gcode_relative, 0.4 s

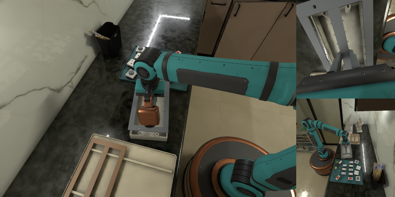R 541 -232 102, 0 0 -100, -100 3 0, 25. Base. Camera 513 157 692, 6 -57 -82, -100 -6 -3

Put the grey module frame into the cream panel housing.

G91 G1 X-0.2 Y0.2 Z-31.2 A0.0 B0.0 C0.0 S0.3
